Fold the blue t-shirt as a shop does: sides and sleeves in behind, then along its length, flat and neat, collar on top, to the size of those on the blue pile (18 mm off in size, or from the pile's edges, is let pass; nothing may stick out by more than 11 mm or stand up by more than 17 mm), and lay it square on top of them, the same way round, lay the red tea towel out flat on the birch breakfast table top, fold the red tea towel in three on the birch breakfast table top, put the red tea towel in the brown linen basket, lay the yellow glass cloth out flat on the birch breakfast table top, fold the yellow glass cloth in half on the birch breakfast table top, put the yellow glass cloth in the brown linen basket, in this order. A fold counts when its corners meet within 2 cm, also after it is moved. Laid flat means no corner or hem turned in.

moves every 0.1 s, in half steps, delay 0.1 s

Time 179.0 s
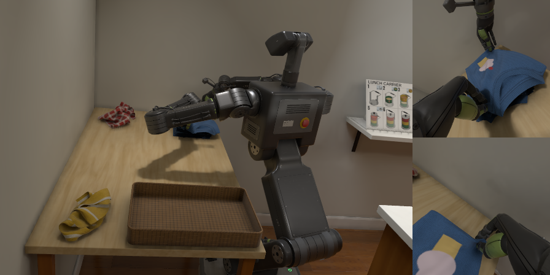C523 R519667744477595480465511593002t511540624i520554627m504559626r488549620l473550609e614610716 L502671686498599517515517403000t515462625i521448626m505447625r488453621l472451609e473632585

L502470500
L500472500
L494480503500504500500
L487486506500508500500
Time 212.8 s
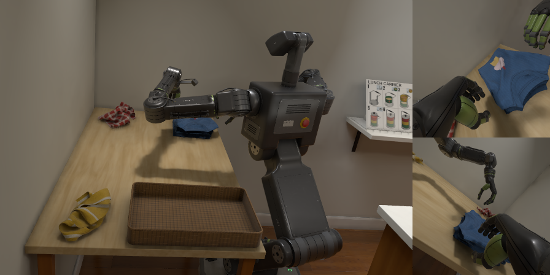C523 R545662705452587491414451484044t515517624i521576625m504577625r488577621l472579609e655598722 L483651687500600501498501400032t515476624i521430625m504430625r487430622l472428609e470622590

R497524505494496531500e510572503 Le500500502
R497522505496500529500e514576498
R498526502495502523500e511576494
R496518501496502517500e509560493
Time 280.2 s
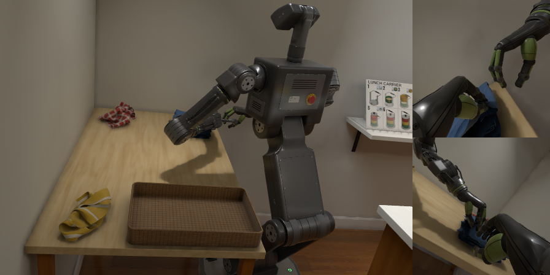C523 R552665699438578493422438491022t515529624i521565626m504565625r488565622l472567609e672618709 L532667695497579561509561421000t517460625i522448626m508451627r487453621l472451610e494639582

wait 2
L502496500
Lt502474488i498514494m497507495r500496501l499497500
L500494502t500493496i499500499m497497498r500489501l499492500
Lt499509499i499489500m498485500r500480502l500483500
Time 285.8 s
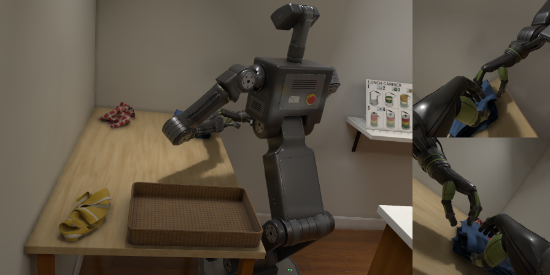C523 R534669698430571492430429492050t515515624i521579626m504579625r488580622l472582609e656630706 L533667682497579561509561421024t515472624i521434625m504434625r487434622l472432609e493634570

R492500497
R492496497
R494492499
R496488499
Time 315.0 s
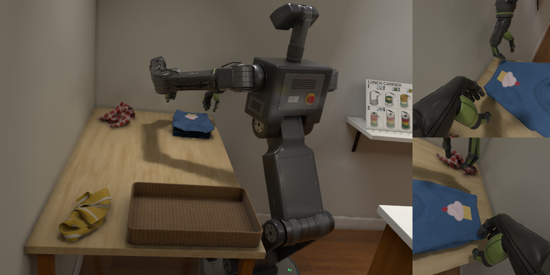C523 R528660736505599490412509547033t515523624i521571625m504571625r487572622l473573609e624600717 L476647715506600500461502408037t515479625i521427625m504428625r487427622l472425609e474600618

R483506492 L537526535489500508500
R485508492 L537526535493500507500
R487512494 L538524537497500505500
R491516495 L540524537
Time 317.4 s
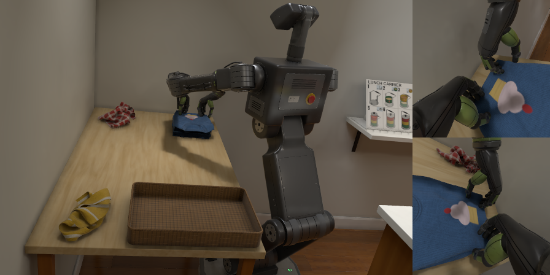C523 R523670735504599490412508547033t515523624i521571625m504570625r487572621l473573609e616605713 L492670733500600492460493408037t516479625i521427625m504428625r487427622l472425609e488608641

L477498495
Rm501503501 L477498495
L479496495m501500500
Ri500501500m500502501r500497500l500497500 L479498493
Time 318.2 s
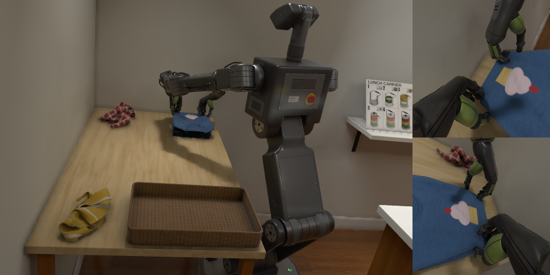C523 R522670735504599490412508547026t515528624i521569625m504570625r487568622l473569609e616605713 L482669731500600492460493408038t516479625i521427625m505427625r487427622l472425609e489608642

Rt500501500r500496500l500497500 L489480494
Rt500498501r500496500 L493476493
Rl500498500 L493476491
Rr500498500l500498500 L492476489
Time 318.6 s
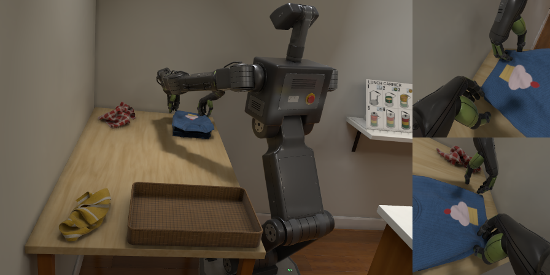C523 R522670735504599490412508547023t516530624i521567625m504568624r487565622l473566609e616605713 L478666730500600492460493408038t516479625i521427625m504427625r487427622l472425609e487606642

Rt500499500m500499501r500498500 L494476489
Rr500498500 L496476488
L496478488
Rt500499500r500498500l500499500 L498480488
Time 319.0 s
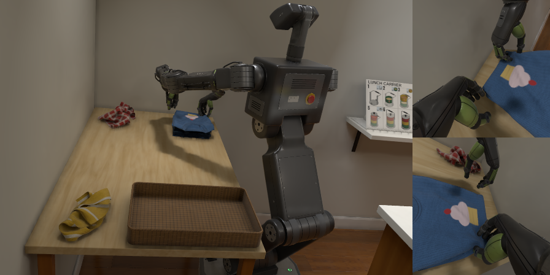C523 R522670735504599490412508547024t515529624i521567625m504568625r487563622l472564609e616605713 L477662728500600492460493408038t516479625i521427625m504427625r487427622l472425609e485604639

L500482488
L503484492
L501488494
hold
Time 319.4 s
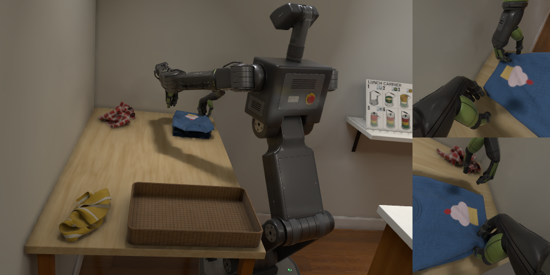C523 R522670735504599490412508547025t515528624i521567625m504568625r487562622l472563609e616605713 L476659726500600492460493408038t516479625i521427625m504427625r487427622l472425609e483603637

hold
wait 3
L506498499
hold
hold
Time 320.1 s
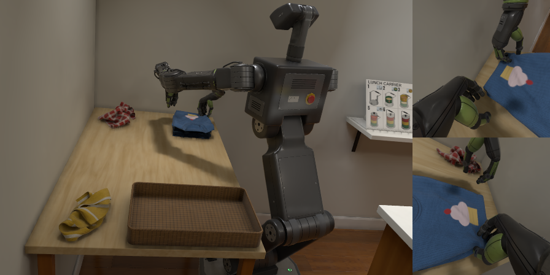C523 R522670735504599490412508547025t515528624i521567625m504568625r487562622l472563609e616605713 L476658726500600492460493408038t516479625i521427625m504427625r487427622l472425609e483603636

L504496497
hold
L501496496
L499498492504506499500
L496498484510510497500
L490498475514514496500
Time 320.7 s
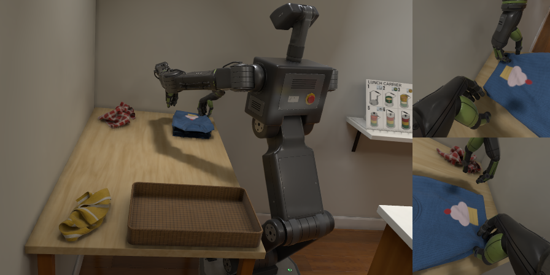C523 R522670735504599490412508547025t515528624i521567625m504568625r487562622l472563609e616605713 L476658726500600493459494409038t516479625i521427625m504427625r487427622l472425609e482603636

L487496468517518493500
L489496463519522491500
L492498463519522491500
L495500464519520491500e490512473
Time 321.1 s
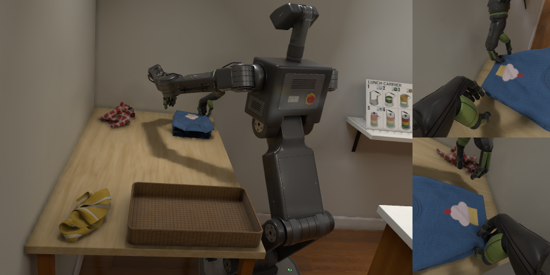C523 R522670735504599490412508547025t515528624i521567625m504568625r487562622l472563609e616605713 L473658720505600505448507415038t516479625i521427625m504427625r487427622l472425609e479607628

L497500464517520489500
L500498462516522487500
L502500461516522487500
L505502463516520487500
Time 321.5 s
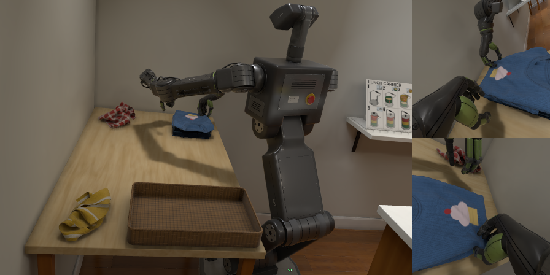C523 R522670735504599490412508547025t515528624i521567625m504568625r487562622l472563609e616605713 L472659713514598517436522426038t516479625i521427625m504427625r487427622l472425609e478610621

L505504465514520486500
L507506467512522484500
L509508468512522484500
L511512466512520484500
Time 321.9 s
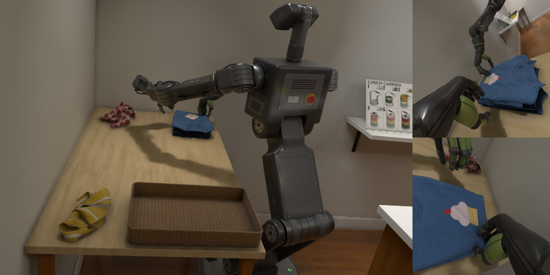C523 R522670735504599490412508547025t515528624i521567625m504568625r487562622l472563609e616605713 L473660706528593524429537440038t516479625i521427625m504427625r487427622l472425609e478613620

L515516461512520484500
L522524460508514489500
L531532465503508493500
L529528476
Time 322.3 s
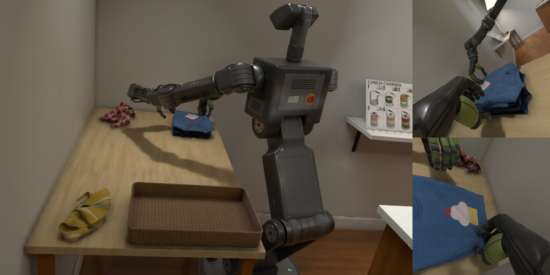C523 R522670735504599490412508547025t515528624i521567625m504568625r487562622l472563609e616605713 L475663699540588527426548453038t516479625i521427625m504427625r487427622l472425609e480617620

L522518487
L514508496
hold
hold
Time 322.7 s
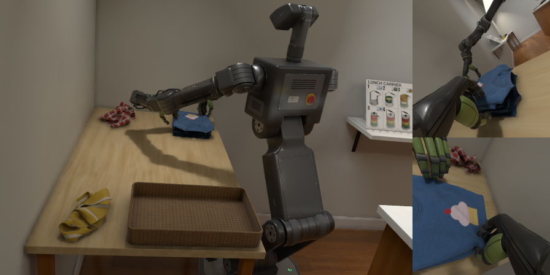C523 R522670735504599490412508547025t515528624i521567625m504568625r487562622l472563609e616605713 L480669695542587527426550454038t516479625i521427625m504427625r487427622l472425609e481620615

hold
L504496497
hold
L502498498502500498500
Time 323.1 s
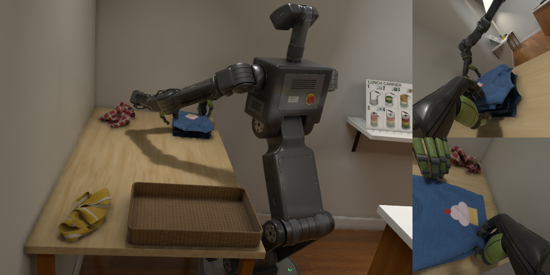C523 R522670735504599490412508547025t515528624i521567625m504568625r487562622l472563609e616605713 L480669695542587526426550454038t516479625i521427625m504427625r487427622l472425609e481620615

L502498498503500495500
L502498500503498495500
L504498499505498493500
L504498497505498491500
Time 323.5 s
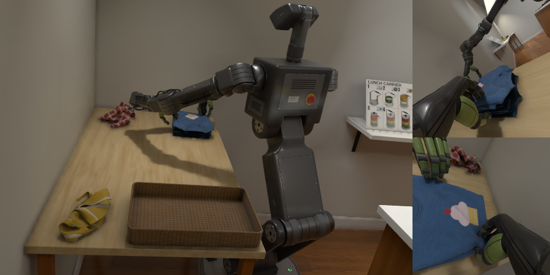C523 R522670735504599490412508547025t515528624i521567625m504568625r487562622l472563609e616605713 L480669695545585529428553455038t516479625i521427625m504427625r487427622l472425609e481621616

L504498497505498491500
L504498499505498493500
L504498499507498493500
L506498499507498491500
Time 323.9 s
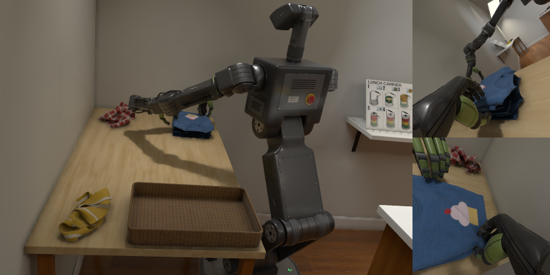C523 R522670735504599490412508547025t515528624i521567625m504568625r487562622l472563609e616605713 L480669695549581532432559456038t516479625i521427625m504427625r487427622l472425609e482622617

L510498501505498491500
L519498503503498495500
L527498504
L527498504e498504488
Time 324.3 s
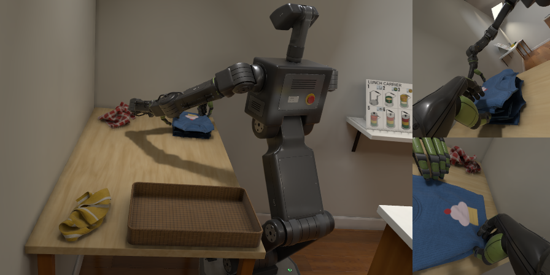C523 R522670735504599490412508547024t515528624i521566625m504568625r487562622l472563609e616605713 L483669696553577536436564457038t516479625i521427625m504427625r487427622l472425609e484624617

L525496504
L518496501
L514496500
hold
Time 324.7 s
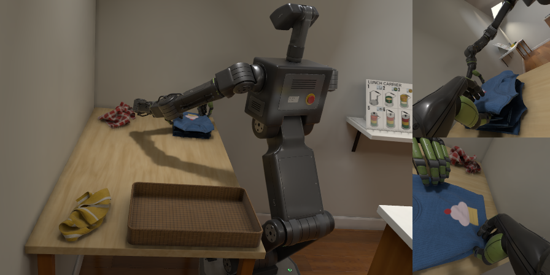C523 R522670735504599490412508547024t515528624i521566625m504568625r487562622l472563609e616605713 L487669697553577536436564457038t516479625i521427625m504427625r487427622l472425609e483625614

hold
hold
L504498499497500505500
L506498501493500509500
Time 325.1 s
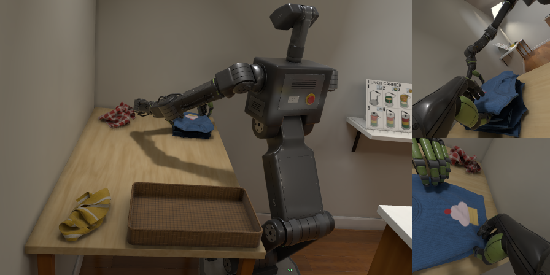C523 R522670735504599490412508547024t515528624i521566625m504568625r487562622l472563609e616605713 L487669697553577536436564457038t516479625i521427625m504427625r487427622l472425609e483625613

L508498501490500514500
L508498501488500518500
L508498503487500520500
L507498503487500522500
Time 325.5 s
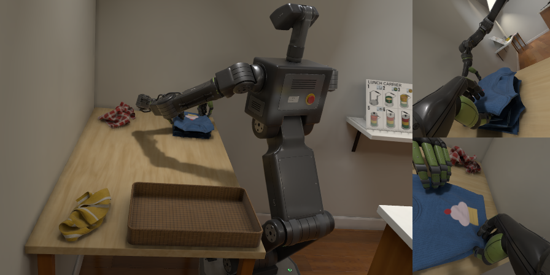C523 R522670735504599490412508547024t515528624i521566625m504568625r487562622l472563609e616605713 L488669697545584530430555453038t515479625i521427625m504427625r487427622l472425609e482623611

L507500503487500520500
L508500503487500520500
L508500503487500520500
L507500503487500520500
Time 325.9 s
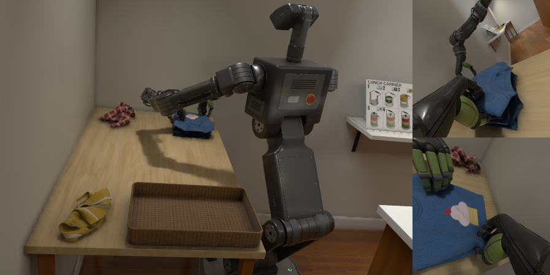C523 R522670735504599490412508547024t515528624i521566625m504568625r487562622l472563609e616605713 L489670698530593520422536448038t515479625i521427625m504427625r487427622l472425609e479620610

L507500503487500520500e491478507
L508500503487500520500
L506500501488500518500
L506502501490500516500
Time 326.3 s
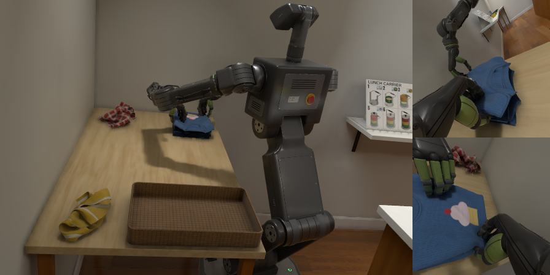C523 R522670735504599490412508547024t515528624i521566625m504568625r487562622l472563609e616605713 L489671698516598511418519446038t515479625i521427625m504427625r487427622l472425609e477616611

L504500501492500511500
L506500499495500507500
L504498499499500504500
hold
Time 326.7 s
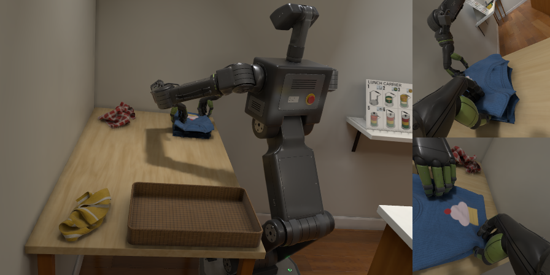C523 R522670735504599490412508547024t515528624i521566625m504568625r487562622l472563609e616605713 L490672698509599506417511445037t515479625i521427625m504427625r487427622l472425609e477615612

hold
Li500501501
R506498499 Lm500501501
R506484499 L502498498501500496500
R508468497 L502496498505500493500
R517450491 L500496498506500489500m501500500
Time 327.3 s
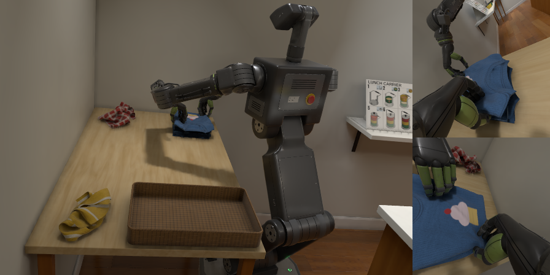C523 R523669735504599490412508547024t515528624i521566625m504568625r487562622l472563609e616605713 L489672698510599507417512445037t515479625i521428626m504428626r487427622l472425609e477615612

R532444485500500502500t500495500i500505500m500504500r500509500l500510500 L499494496508500487500
R546460481505500509500 L499494494510502484500i500499499m500500499
R551482478511502517500m500503500r500509500 L495492495512500486500
R545494479513502520500l500503500 L495494495512500486500
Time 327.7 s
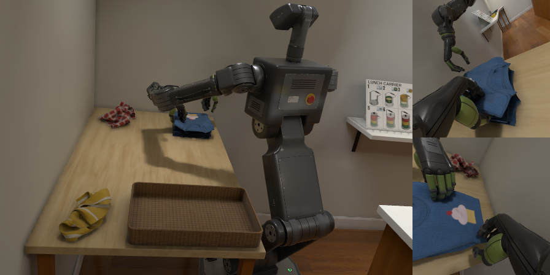C523 R528659732502600492412505547031t515525624i521570625m504570625r487568622l472570609e626600718 L489671698519597512419523446037t515479625i521428626m505428626r487427622l472425609e478616611

R536496481513500520500 L493494495510498486500m500499500
R532500483513500520500 L491494495510496484500
R530498485513500522500 L487494494510496484500
R530500485513502522500 L481494493510494486500
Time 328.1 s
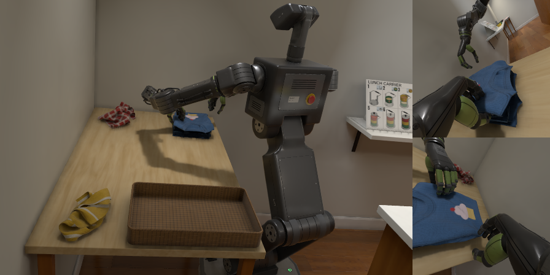C523 R535659729488599501413489547033t515523624i521571625m504571625r487572622l472573609e640604719 L488670697528594519422534448037t515479625i521427625m504428625r487427622l472425609e479619609

R532500485513502522500 L476494489510494488500
R534502485513500522500e557550477 L468488487507496493500
R530500483513498522500e558588453 L463482485501498496500
R519500481511498519500e543626423 L466478489
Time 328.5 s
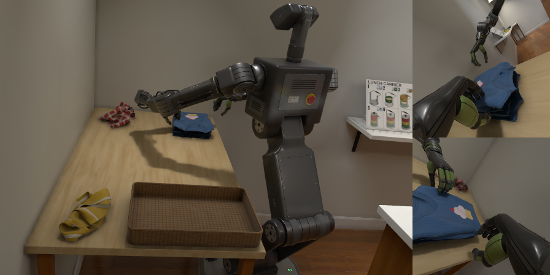C523 R542659726470595512417468546033t515523624i521571625m504571625r487572622l472573609e653613716 L482669696537589528428546448037t515479625i521427625m504427625r487427622l472425609e479620609

R521504491510500513500e525640395 L475480492
R524508497508502511500e512624387 L481482493
R526510498508502511500e504600390 L481482495
R528512496510502515500e506582390 L475476498
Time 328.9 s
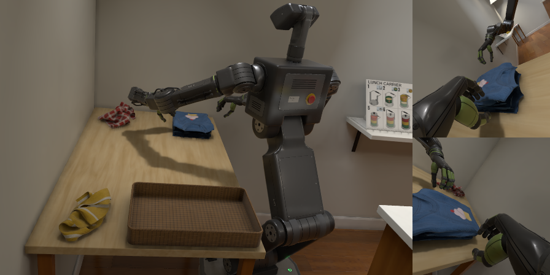C523 R546659724460589519421455543033t515523624i521571625m504571625r487572622l472573609e660639696 L475665694538588528429547447037t515479625i521427625m504427625r487427622l472425609e478618610

R533516493513502518500e517562396 L469468498
R533516491513502518500e526538417 L472464502
R529514492513500516500e526520442 L477466505
R521510495510500515500e521510463 L485472506
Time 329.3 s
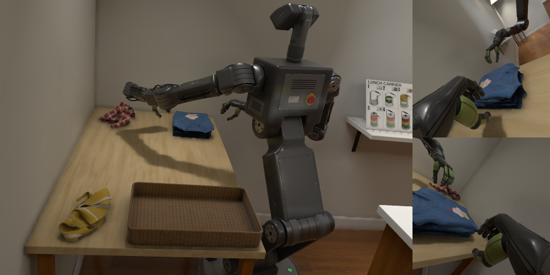C523 R551662724450582527428443540033t515523624i521571625m504571625r487572622l472573609e664652676 L469659694537588528429547447037t515479625i521427625m504427625r487427622l472425609e477614614

R516508498505500509500e515506478 L491480505
R510502497503500506500e506502489 L496488503
R504500497
hold
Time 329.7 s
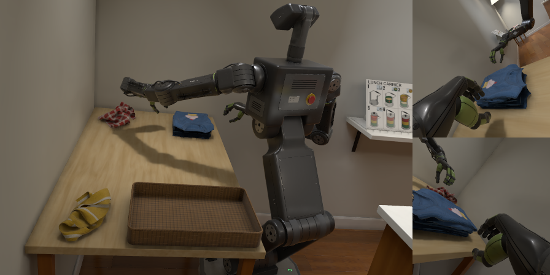C523 R555664723444577531432436536033t515523624i521571625m504571625r487572622l472573609e667654670 L466655695537589528429547447037t515479625i521427625m504427625r487427622l472425609e477611618

hold
R499492496497498496500t500503500i500497500m500496500r500496500l500496500 L510498501500500502500t500495499i500502500m500503500r500504500l500503500
R497486490495494495500t500505500i500494500m500495500r500494500l500494500 L516496502499502504500t500488499i500511500m500512500r500512500l500511500
R494480487495490491500t500508499i500496499m500498499 L522496501495504507500t499488500l500511500
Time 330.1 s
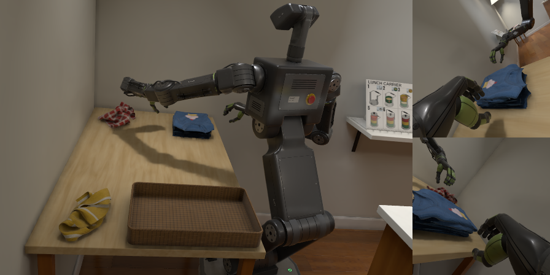C523 R554663723444577530432437536033t515523624i521571625m504570625r487571622l472573609e667654670 L466655695537589528429546447036t516479625i521427625m504428625r487427622l472425609e477612617

R491478483494488487500t500503500i500496500m500496500r500495500l500496500e500474555 L527496502493504509500t500499500i500503500m500501500r500504500l501505500
R489476481494488485500t500502500i500496500m500495500r500494500l500495500e500466567 L529498504494506511500t500492498i500503499m500501499r500503500l501503500
R487478482492488485500t500501501i500497501m500496501e496464567 L529498504494506511500t500498500i500503500m500502500
R485482482492488485500t500502501i500496500m500496500e489462564 L529498504494504511500t501489497i500506499m500505499
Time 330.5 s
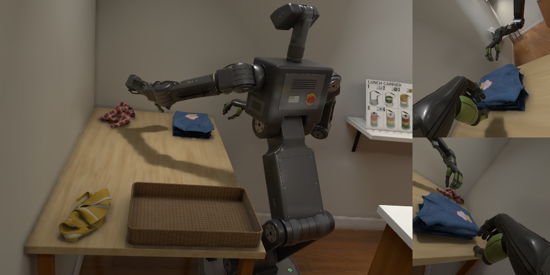C523 R552660719449583522424444533022t515529624i521565625m504565625r487564622l472566609e667649681 L471655696532592523424539448020t515470624i521435625m504435625r487437622l473435610e476612614

R483484480494486485500t500503500i500497500e485460563 L529500502494504511500t502482494i499510497m500507498
R481486481494488485500t500505499i500497499m500497499e478458560 L529500502493504509500t500502500i500499500m500499500
R481490481494488485500t501516495i500491497m500495498e474458556 L527500502493504509500t500498500i500501500m500501500
R479492481494488485500t500505499i500498500m500499500e469458553 L525500502494504511500t499512504i500494502m500497502
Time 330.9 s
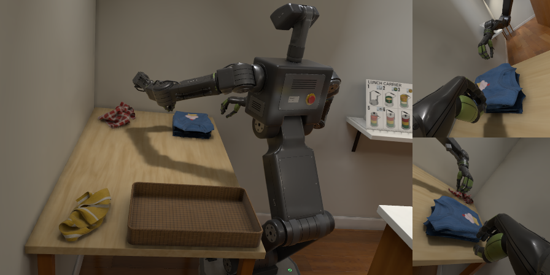C523 R548657715458590514415455528015t515532624i521561625m504561625r487561622l472563609e664641694 L477656696526595517420531449000t516456620i521443623m504441624r487439622l473436610e476611612

R477494479494488485500t501510497i500495499m500498499e465460548 L524502500494504511500t500498500i500501500m500501500
R474496477494490485500t499492503i500505502m500502501e458460545 L522502501494504511500t501490497i500506499m500504499
R470498476494490485500e452458541 L522502501494502511500t499503501i500500501m500501500
R469500478495490482500e447458536 L522502499494502511500t499507502i500498501m500499501
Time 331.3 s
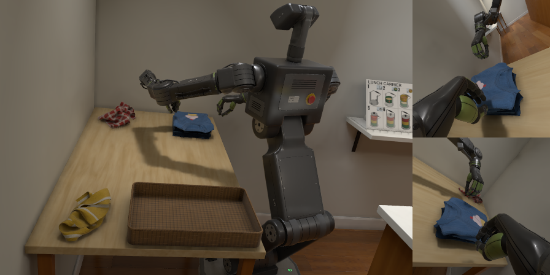C523 R543656710468594506408467523002t516541622i521556624m504559624r487561622l472563609e657632704 L481657697518598511416521450004t516460622i521442624m504440625r487439622l473436610e475610612

R467500479495490482500e441466527 L522504497494504511500
R464502477495490482500t500499500e439466523 L522506499494504511500
R462502475496490484500e436462521 L522510499494502511500
R462504477498490484500 L520516497494502511500
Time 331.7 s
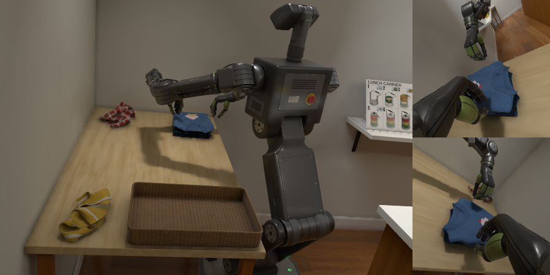C523 R537657706479598501404479517013t515533625i521561625m504560625r487561622l472563609e645624711 L484658696511599507414513451011t515466624i521440625m504440625r487439622l473436610e475610612

R465512479498490484500 L518524497495502509500
R473524482498492486500 L512530498e503504508
R482536486499496490500 L506534497
R491542491e481502495 L502530498
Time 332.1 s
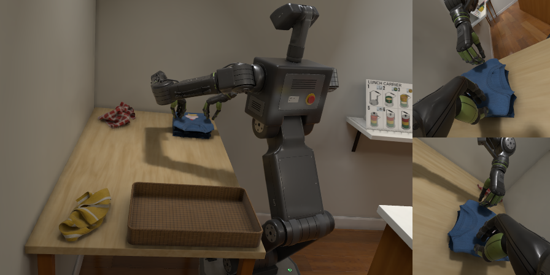C523 R528661701492600498401492510013t515533624i521561625m504560625r487561622l472563609e632619712 L488664696504600502413505452012t515467624i521440625m504440626r487439622l473436610e475610613

R499540496e492496501 L504526497
R504530499 L502518500
R504520501 L502512500
hold
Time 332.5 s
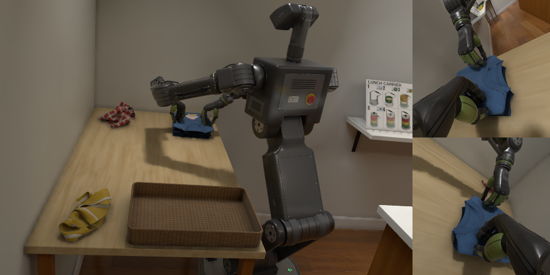C523 R527669700494600498401494510013t515533624i521561625m504560625r487561622l472563609e630620711 L488670696504600503413505452012t515467624i521440625m504440626r487439622l473436610e476612613

R504506497 L502500500
Rm500501501
Rr500501499
hold
Rt500495500i500505500m500506501r500506500l500505500 Lt501506500i500495500m500495499r500495500l500496500
R502504500t500481500i500519500m500516500r500513500l499516500 L504500499t501520500i500481500m500485499r500488500l500486500
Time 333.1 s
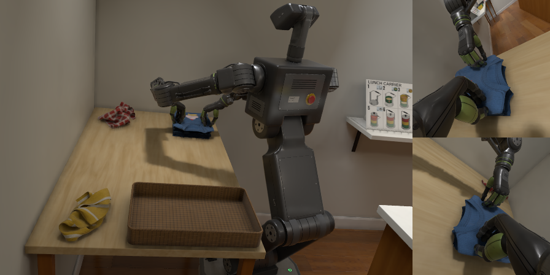C523 R527670700494600498401494510013t515533624i521561625m504560625r487561621l472563609e630620711 L488671696504600503413505452012t515467624i521440625m504440625r487439622l473436610e477613614

R498504498t501477499i500522499m500519500 L506498501t501523499i500477499m500482499l500486500
R496502499t501478499i500522499m500523500r500514500l501511500 L508498503t500522499i500479499m500482500r500490500l500489500
R496502499t500492499i500514498m500518499r500510500l501504500 L508498503t500506500i500487499m500493501r500492500l500494499
R496500501t500502501m500514500r500505500 L508498503t499498500i500499500m500499501
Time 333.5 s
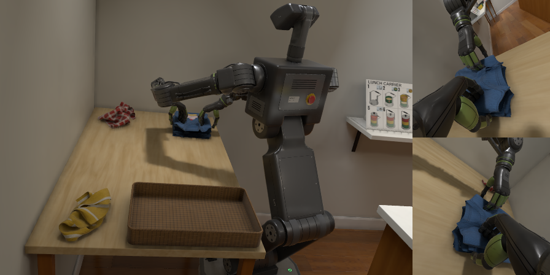C523 R526670700494600498401494510045t515516624i521577625m504573624r487572621l471578609e629620711 L488671696504600503413505452047t516485624i521422625m504425624r487428622l473424610e477613614

R496498501t499506501i500503500m500507500e488488504 L508496503t499494501i500506501
R494496501t500505501i500499501m500503501r500499501e487480508 L508496503t500495500i500508501m500502500
R494498499i500495501m500500501e487482506 L508496503
R496498499t501508499i500494501m500501501r500501500l500502500 L508498503
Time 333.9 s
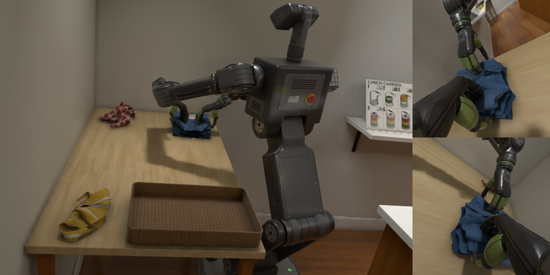C523 R525671701494600498401494510058t515515625i521587624m504587624r487579621l472580609e627618711 L489671697504600503413505452050t515485624i521420625m504422625r487422622l473420609e477613614

R496498499t501520496i500488500m500496500r500501500 L508496503t500497500m500501500r500505500l500505500
R496498499t502531492i500483499m500492500r500500499l500501500 L508498501t500493500i500503500m500502500l500506500
R496498499t502526492i500484498m500490499r500498500l500498500 L508496501t500492500i500503500m500502500
R498498500t501512497i500490499m500492500r500495500l500494500 L508498501t500495500m500502500r500503500l500503500
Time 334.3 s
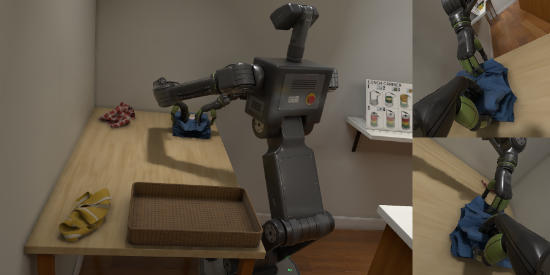C523 R523671701494600498401494510031t516532622i521575625m504582624r487579621l472582609e626617712 L491671698504600503413505452044t515482624i521423625m504423625r487425622l473423609e477613615

Rt500498502i500497500m500494500r500492500l500492500 Li500502500m500502500r500504500l500503500
Rt499492504i500499501m500497501r500493500l500492500 Li500502500m500503500r500504500l500504500
Rt499492504i500500501r500494500l500494500 Lr500504500
Rt499493503r500496500l500496500 Ll500503500
